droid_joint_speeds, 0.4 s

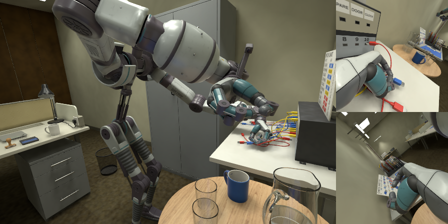R joints 139 53 -139 102 43 -109 -154, 736 -596 1157, 66 -67 -34, -71 -70 0, 7, tips 24 39 133, 26 78 135, 9 54 93. L joints 63 20 -31 56 93 -78 -21, 772 74 809, -53 -56 -64, -73 68 0, 0, tips 23 -54 132, 27 -70 137, 8 -56 79. Torso joints 493. Base. Camera 702 -926 1251, -41 88 -24, 91 40 -7

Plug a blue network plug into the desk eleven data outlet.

[0.00, 0.00, 0.00, 0.00, 0.00, 0.00, 0.00, 0.94, 0.000, 0.000, 0.000, 0.000, 0.000, 0.000, 0.000, 0.000, 0.000, -0.02, -0.03, 0.01, -0.11, 0.00, 0.01, -0.11, 1.00, 0.000, 0.000, 0.000, 0.000, 0.000, 0.000, 0.000, 0.000, 0.000, 0.000, 0.000, 0.000, 0.000]
